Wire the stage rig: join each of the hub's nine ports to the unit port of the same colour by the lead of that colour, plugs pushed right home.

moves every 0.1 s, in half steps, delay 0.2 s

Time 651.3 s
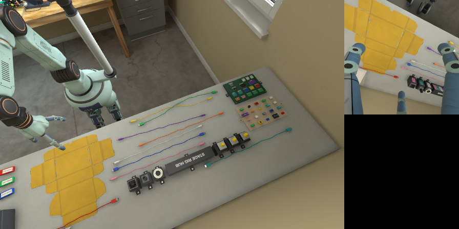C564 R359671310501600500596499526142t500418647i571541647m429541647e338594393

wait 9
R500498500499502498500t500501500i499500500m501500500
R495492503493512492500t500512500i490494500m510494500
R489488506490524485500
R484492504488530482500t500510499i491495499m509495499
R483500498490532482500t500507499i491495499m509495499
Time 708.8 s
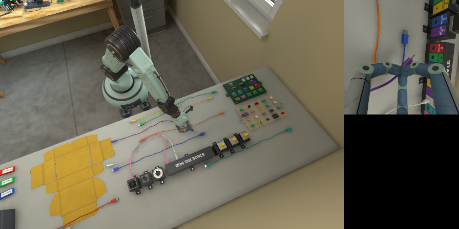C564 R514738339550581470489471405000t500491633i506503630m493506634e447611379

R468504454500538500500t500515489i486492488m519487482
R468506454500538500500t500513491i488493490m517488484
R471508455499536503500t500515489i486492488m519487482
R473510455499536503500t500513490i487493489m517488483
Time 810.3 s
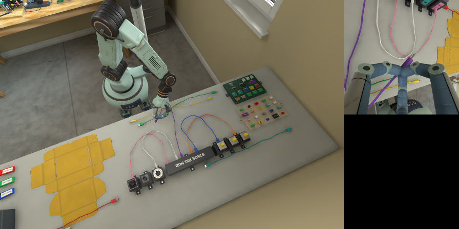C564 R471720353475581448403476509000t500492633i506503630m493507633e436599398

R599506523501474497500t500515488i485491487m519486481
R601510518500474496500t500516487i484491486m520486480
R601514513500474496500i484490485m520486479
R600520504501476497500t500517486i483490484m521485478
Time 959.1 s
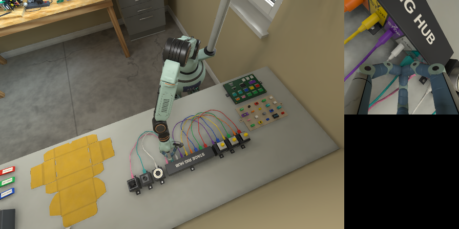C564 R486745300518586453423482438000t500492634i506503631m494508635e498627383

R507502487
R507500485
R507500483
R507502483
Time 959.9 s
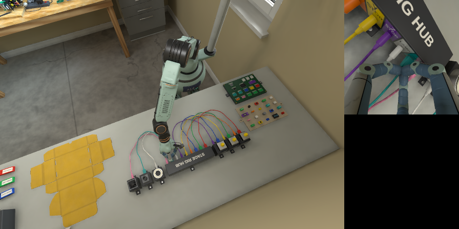C564 R486746298518586453423483438000t500492634i506503631m494508635e499628382

R503500494
R503500496
R502498499
R499498503
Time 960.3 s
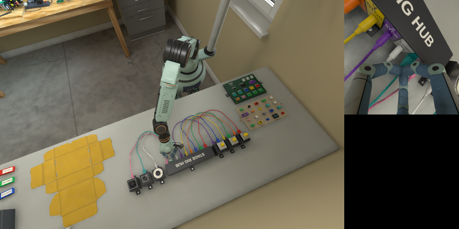C564 R486746298518586453423482438000t500492634i506503631m494508635e499628382

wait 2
Rm523483474
Rt500513489i487492488m517486481
Rt500502495i497498496m504494491
Rt500494498i505503501m495500497
R501498502t500493499i507504502m493500498
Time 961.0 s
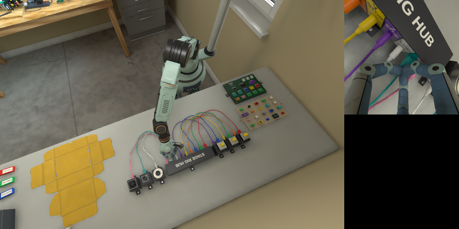C564 R486745299518586453423482438000t500493634i506504631m495508635e499627382

R501498502i506504503m493500499
Rm494500500
Rm498500500
hold
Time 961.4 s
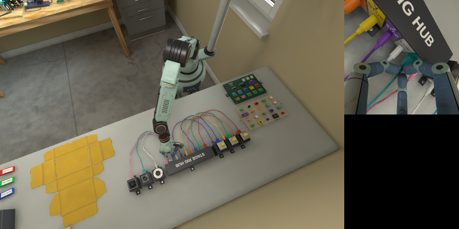C564 R486745299518586453423482438011t500486632i512506632m489508632e499627382

hold
hold
Ri502501500m501500500
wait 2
R495474512t500488501i513508501m490506501
R488444525t500484502i519511501m487508501
R484424538t500487501i513508500
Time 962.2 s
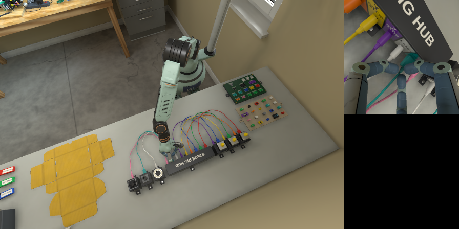C564 R486743300518586453423482438019t500482633i515509632m485509632e499626384

R484418545t500494500i504503500m494503500
R480416547t500499499i499500500
R480418547t500500499
R481424545i499499500
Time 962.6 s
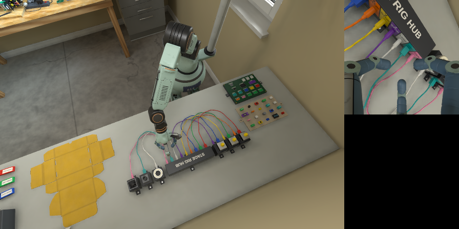C564 R483728307518586452423482438045t500470634i527516633m475515633e500616392

R483434539
R486446533
R489458526
R494476515
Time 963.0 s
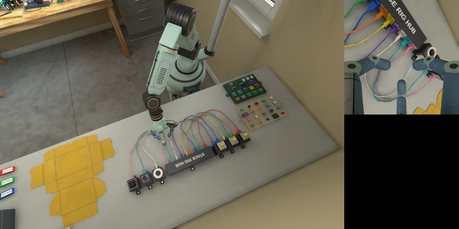C564 R479712317518586452423482438044t500470633i526515633m474515633e502607405

R497492504
hold
hold
hold
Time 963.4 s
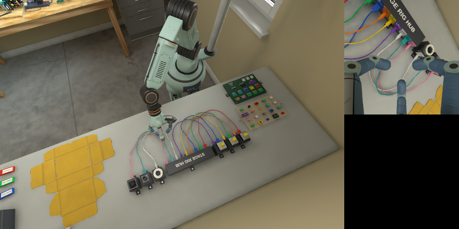C564 R478708320518586453423482438044t500470633i526515633m474515633e503604410

hold
hold
hold
hold
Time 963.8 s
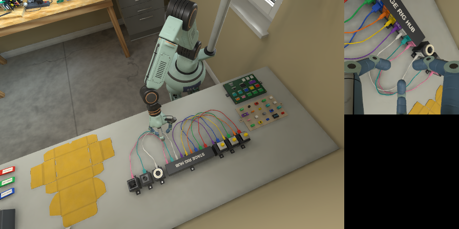C564 R478708320518586453423482438044t500470633i526515633m474515633e503604410

hold
hold
hold
hold
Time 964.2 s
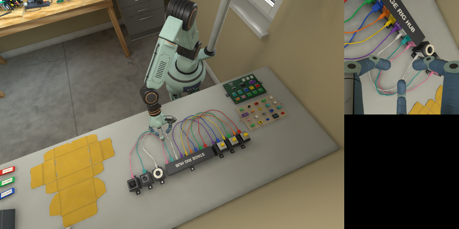C564 R478708319518586453423482438044t500470633i526515633m474515633e503604410

done
